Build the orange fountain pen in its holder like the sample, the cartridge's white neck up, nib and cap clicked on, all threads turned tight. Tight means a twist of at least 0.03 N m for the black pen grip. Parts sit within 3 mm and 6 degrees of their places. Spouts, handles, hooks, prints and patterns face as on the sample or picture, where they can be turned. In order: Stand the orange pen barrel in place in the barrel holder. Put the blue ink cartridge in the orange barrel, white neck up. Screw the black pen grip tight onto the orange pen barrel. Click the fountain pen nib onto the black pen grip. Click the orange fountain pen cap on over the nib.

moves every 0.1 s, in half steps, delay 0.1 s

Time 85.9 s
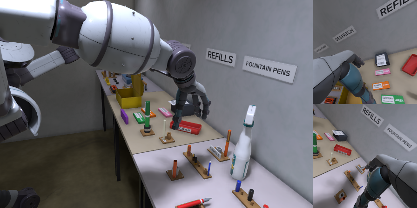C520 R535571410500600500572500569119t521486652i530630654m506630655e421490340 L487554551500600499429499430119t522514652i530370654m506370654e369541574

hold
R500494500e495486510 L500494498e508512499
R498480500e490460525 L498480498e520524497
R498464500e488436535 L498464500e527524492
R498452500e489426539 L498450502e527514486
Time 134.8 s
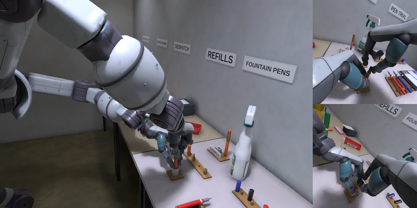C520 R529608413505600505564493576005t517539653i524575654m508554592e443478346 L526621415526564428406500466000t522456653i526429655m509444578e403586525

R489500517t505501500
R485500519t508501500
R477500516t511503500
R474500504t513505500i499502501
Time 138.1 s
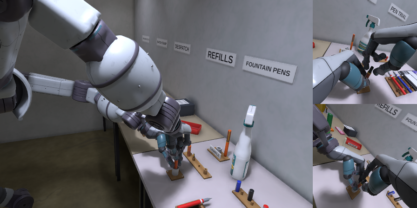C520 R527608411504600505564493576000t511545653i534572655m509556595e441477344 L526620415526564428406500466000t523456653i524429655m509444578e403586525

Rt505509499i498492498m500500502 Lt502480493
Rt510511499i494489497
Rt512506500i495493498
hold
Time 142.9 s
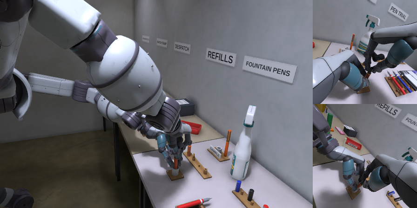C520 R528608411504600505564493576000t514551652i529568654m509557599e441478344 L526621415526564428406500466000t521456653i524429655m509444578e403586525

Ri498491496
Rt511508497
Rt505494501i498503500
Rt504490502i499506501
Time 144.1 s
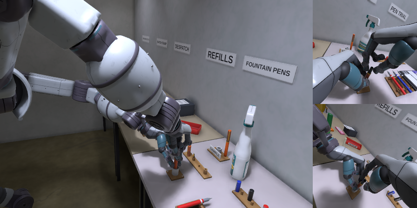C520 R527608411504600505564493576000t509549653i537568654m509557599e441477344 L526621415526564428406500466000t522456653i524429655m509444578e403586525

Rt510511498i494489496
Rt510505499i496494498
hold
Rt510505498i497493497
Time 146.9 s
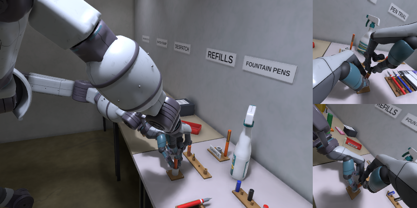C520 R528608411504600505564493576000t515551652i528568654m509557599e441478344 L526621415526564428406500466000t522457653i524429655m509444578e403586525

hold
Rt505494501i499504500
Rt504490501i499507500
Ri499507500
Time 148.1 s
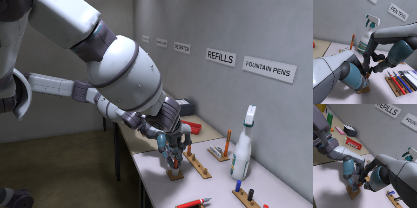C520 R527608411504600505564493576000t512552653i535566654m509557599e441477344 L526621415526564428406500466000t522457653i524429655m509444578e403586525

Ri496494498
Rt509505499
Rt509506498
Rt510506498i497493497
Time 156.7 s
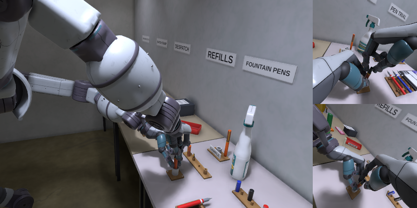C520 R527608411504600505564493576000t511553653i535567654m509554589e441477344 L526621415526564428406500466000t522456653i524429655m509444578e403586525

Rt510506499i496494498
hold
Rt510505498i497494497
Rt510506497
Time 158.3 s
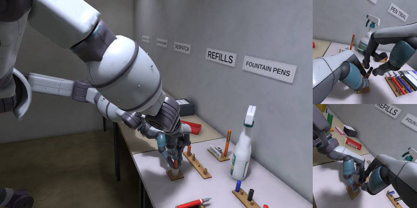C520 R527608411504600505564493576000t515545653i531575654m509555591e441477344 L526621415526564428406500466000t521456653i524429655m509444578e403586525

Rt499508500i501493499
Rt507510499i496490498
Rt511511498i495489497
Rt511506499i496493498
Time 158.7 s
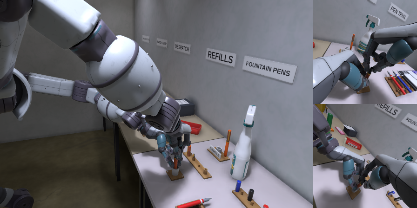C520 R527608411504600505564493576000t513554653i534567654m509555591e441477344 L526621415526564428406500466000t521457653i524429655m509444578e403586525

Ri497494497
Rt510505499i497494497
Rt510505498
Rt510505497i497492496
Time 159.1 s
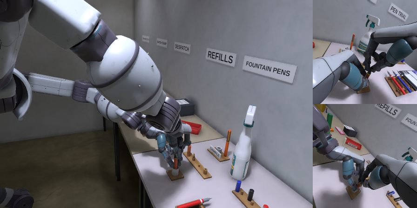C520 R528608411504600505564493576000t515555653i530569654m509555591e441477344 L526621415526564428406500466000t521457653i524429655m509444578e403586525

Rt511506497i497492496
Ri497491496
Rt510505498
Ri500492497
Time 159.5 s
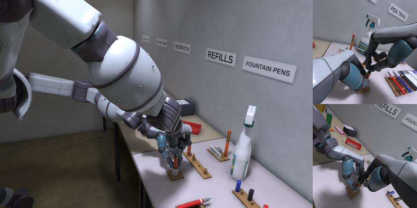C520 R528608411504600505564493576000t518557650i526568653m509555591e441478344 L526621415526564428406500466000t521457653i524429655m509444578e403586525

Rt506502499i501493498
Rt505494501i500501499
Rt504487503i499508501
Rt504486503i498509501 Lt505479493i503519493
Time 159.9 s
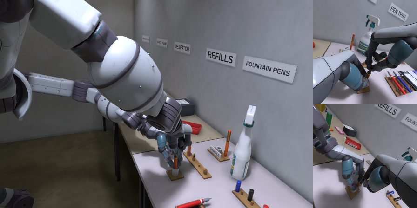C520 R528608411505600505564493576000t518554650i525570653m509555591e441478344 L526621415526564428406500466000t521457653i524429655m509444578e403586525

Ri499507501
hold
Rt500499500i501501500
Rt499500500
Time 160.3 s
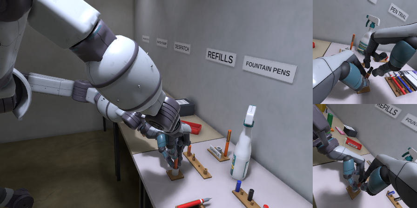C520 R527608411504600505564493576002t522543653i524576654m509555591e441477344 L526620415526564428406500466000t522456653i524429655m509444578e403586525

Rt500499500i500499500
Rt500498500i499499501m500499501
Rm500499502
Rt500501501i499502501
R498500500t500503500i500499500
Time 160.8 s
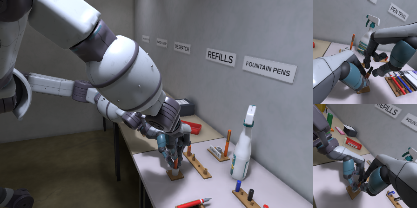C520 R527608411504600505564493576003t521541653i524576655m509554593e441477344 L526621415526564428406500466000t522456653i524429655m509444578e403586525

R496500502t500504500i501495500
Rt500505500
Rt500504500i501495500
Rt500501499i500498499
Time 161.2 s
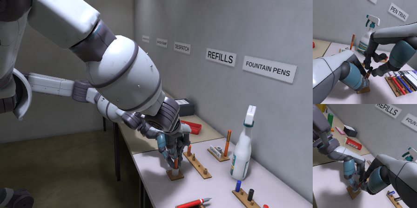C520 R527608411504600505564493576000t521545653i524573655m509554593e441477344 L526621415526564428406500466000t522456653i524429655m509444578e403586525

Rt501505498i501494498m500500498
Rt501509496i501490496m500499496
Rt501511496i502489496
Rt501510497m500500496
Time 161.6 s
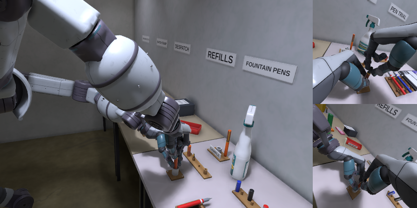C520 R527608411504600505564493576000t521546653i524571654m509554590e441477344 L526620415526564428406500466000t522456653i524429655m509444578e403586525

Rm500500496
Rt502511497i501489497m500500501
Rt500500499i500500499m500500505
Rt499495500i501505500m500500506
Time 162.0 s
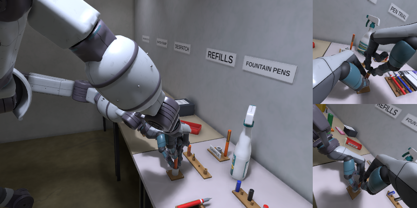C520 R527608411504600505564493576000t521546653i524571655m509553588e441477344 L526620415526564428406500466000t522456653i524429655m509444578e403586525

Rt496496500i504504500m500501505
Rt492500500i508500500
Rt489505500i509495500m500501503
Rt490507500i508493500
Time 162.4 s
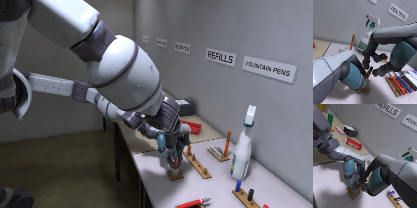C520 R527608411504600505564493576001t515543652i531574654m509554594e441477344 L526621415526564428406500466000t522456653i524429655m509444578e403586525

Rt497508500i504493500m500500502
Rt505509499i498492498m500500502
Rt511511498i495489496
Rt512506499i495493497
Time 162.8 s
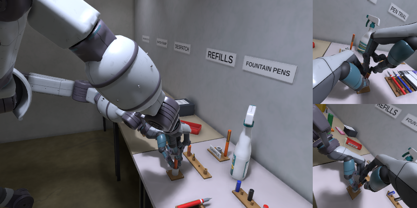C520 R527608411504600505564493576000t511552652i535566654m509554597e441477344 L526621415526564428406500466000t522456653i524429655m509444578e403586525

Ri496494498m500501501
hold
Rt511506498i497493497
Rt511507497
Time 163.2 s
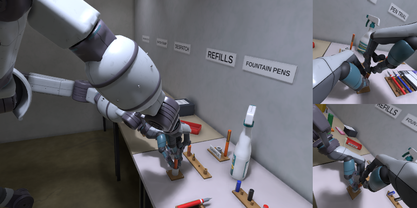C520 R527608411504600505564493577000t513551653i531567655m509555598e441477344 L526621415526564428406500466000t522456653i524429655m509444578e403586525

Rt512508497i497492496
Rt513510496i497492496
Ri497491496m500500501
hold
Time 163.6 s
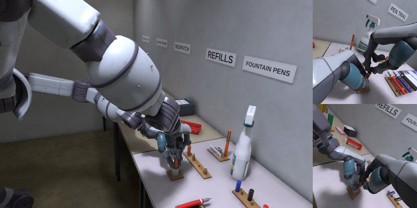C520 R527608411504600505564493577000t514549652i528568654m509555598e441477344 L526620415526564428406500466000t521456653i524429655m509444578e403586525

Rt508498501i497503501
Rt507495501i498505501
Rt506493500i499507500
Rt502495500i501504500
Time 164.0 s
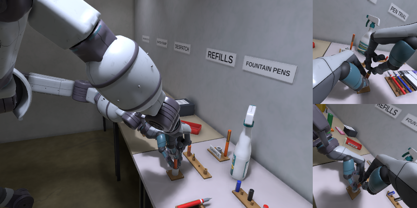C520 R527608411504600505564493576000t520545652i524572655m509555599e441477344 L526620415526564428406500466000t521456653i524429655m509444578e403586525

Rt495499500i506501500
Rt490503500i510497500
Rt488507500i510493500
Rt493508500i506493499
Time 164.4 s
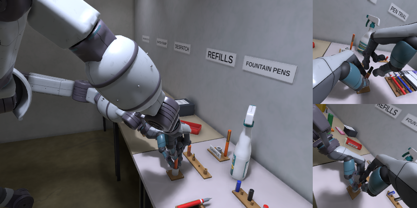C520 R527608411504600505564493576000t514544652i532573655m509555599e441477344 L526621415526564428406500466000t522456653i524429655m509444578e403586525

Rt501509500i500492499
Rt508510499i496490497
Rt511511498i495489497
Rt510505499i496494498
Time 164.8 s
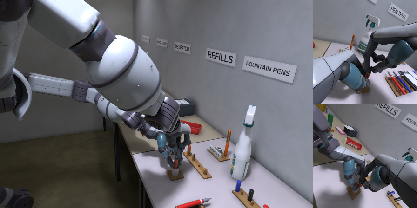C520 R527608411504600505564493576000t512552652i534565654m509555599e441477344 L526621415526564428406500466000t522456653i524429655m509444578e403586525

Rt510505499
Rt511505498i497494497
Rt511507498i497493497
Rt512508497i497493496
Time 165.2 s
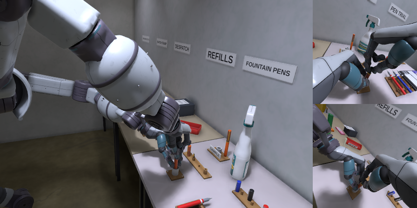C520 R527608411504600505564493576000t513550652i531567654m509555599e441477344 L526621415526564428406500466000t522456653i524429655m509444578e403586525

Rt512510496i497492496 Lt504480493i504521492
Rt513510496i497492496
Rt513511496
hold
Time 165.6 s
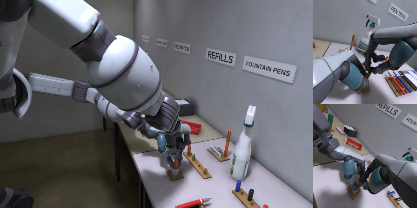C520 R527608411504600505564493577000t514548652i526568654m509555599e441477344 L526620415526564428406500466000t521455653i525429656m509444578e403586525

Rt509509497i500492497
Rt507501499i499500499
Rt507494501i499506501
Rt506494501i499507501
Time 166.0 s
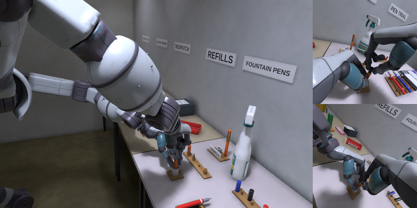C520 R527608411504600505564493577000t516546651i525570654m509555599e441477344 L526620415526564428406500466000t521455653i525429656m509444578e403586526

hold
Ri500502500
Rt499500500i501500500
Rt499500500i500500501
Rt500500501i499500500m500500498 Lt506480493
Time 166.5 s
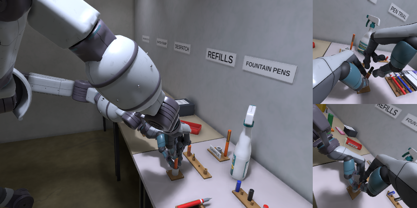C520 R527608411504600505564493576004t521541652i525576655m509555599e441477344 L526620415526564428406500466000t521455653i525429656m509444578e403586525

Rt500499501m500499494
hold
Rt500502500i500497500
Rt500505500i500496500
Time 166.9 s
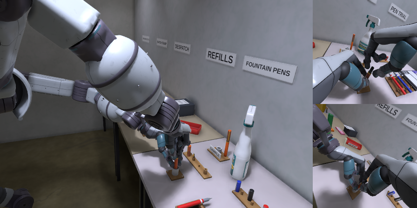C520 R527608411504600505564493576003t521541653i524575655m509554594e441477344 L526620415526564428406500466000t522455653i525429656m509444578e403586525

Rt500505500i500496500
Rt500505500i500495500
Rt501500500
Rt501504499i501497499m500500499
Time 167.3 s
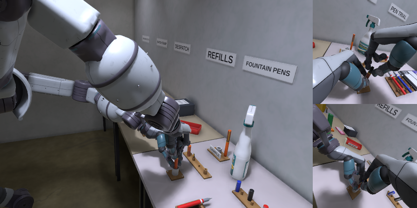C520 R527608411504600505564493576000t521544654i524571656m509554593e441477344 L526621415526564428406500466000t522455653i525429656m509444578e403586525

Rt501509497i501493497m500500496
Rt501513496i502490496
Rm500500496
Ri502489496m500500496
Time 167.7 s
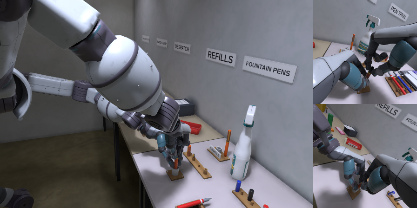C520 R527608411504600505564493576000t521546653i525570655m509554589e441477344 L526621415526564428406500466000t522455653i525429656m509444578e403586525

Rm500500496
Rm500500496
hold
Rt502512496i501490497m500500496
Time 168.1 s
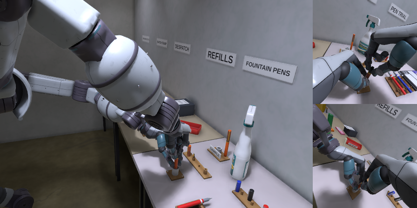C520 R527608411504600505564493576000t521545653i525570654m509554584e441477344 L526621415526564428406500466000t522455653i525429656m509444578e403586525

hold
Rm500500496
hold
Rm500501498
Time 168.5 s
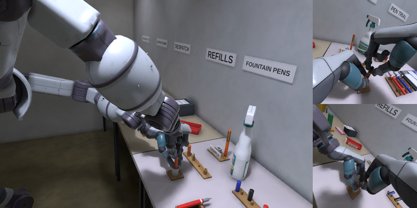C520 R527608411504600505564493576000t521546653i524571655m509555580e441477344 L526621415526564428406500466000t522455653i525429656m509444578e403586525

hold
hold
Rt502510497m500501499
Rt501507498i501493498
